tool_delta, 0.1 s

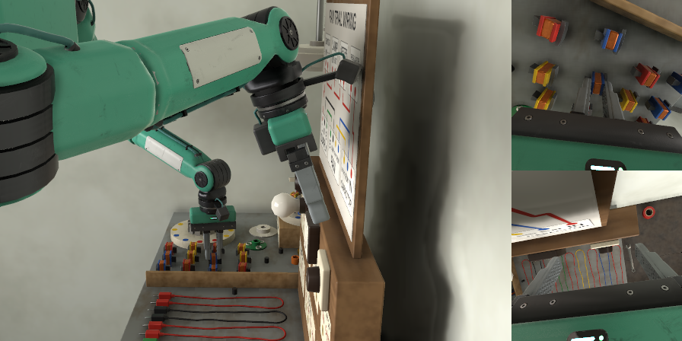R 79 244 680, 35 94 0, -1 0 -100, 110. L -102 614 1269, 0 100 0, -99 0 -16, 17. Base. Camera 653, 0 30 96, 100 -1 0

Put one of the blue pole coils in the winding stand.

R500500500 L500500502500500500491 B500500500
